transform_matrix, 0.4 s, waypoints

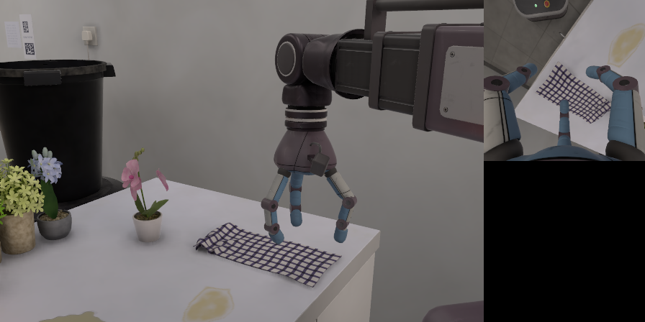R 549 155 1073, -8 2 -100, 59 81 -3, 82, tips 0 -55 147, 40 23 147, -40 23 147. Camera -77 369 1367, 94 -18 -28, -19 -98 0
matrix: -0.803 0.591 -0.082 0.549 0.591 0.806 0.019 0.155 0.077 -0.033 -0.996 1.073; gripper: 0.082; thumb: 0.000 -0.055 0.147; index: 0.040 0.023 0.147; middle: -0.040 0.023 0.147

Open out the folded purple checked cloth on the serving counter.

matrix: -0.865 0.499 -0.052 0.538 0.500 0.866 -0.003 0.145 0.044 -0.029 -0.999 1.073; gripper: 0.055; thumb: 0.000 -0.037 0.147; index: 0.030 0.018 0.147; middle: -0.030 0.017 0.147
